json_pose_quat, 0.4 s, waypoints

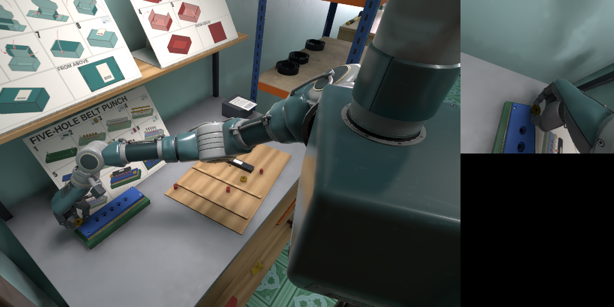R 675 -46 66, 0 0 -100, 66 75 0, 9, tips 14 30 124, 17 62 125, 6 45 63, -10 42 57, -22 42 52. Base. Camera 141 264 736, 20 -73 -66, -96 -29 3
{"arm": {"position": [0.675, -0.046, 0.066], "rotation": [0.001, -0.353, -0.936, 0.000], "gripper": 0.009, "thumb": [0.014, 0.030, 0.124], "index": [0.017, 0.062, 0.125], "middle": [0.006, 0.045, 0.063], "ring": [-0.010, 0.042, 0.057], "little": [-0.022, 0.042, 0.052]}, "base": [0.000, 0.000, 0.000]}

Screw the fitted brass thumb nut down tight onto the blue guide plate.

{"arm": {"position": [0.676, -0.047, 0.067], "rotation": [-0.001, -0.494, -0.869, 0.000], "gripper": 0.000, "thumb": [0.019, 0.063, 0.110], "index": [0.021, 0.032, 0.111], "ring": [-0.010, 0.042, 0.056], "little": [-0.022, 0.042, 0.051]}}
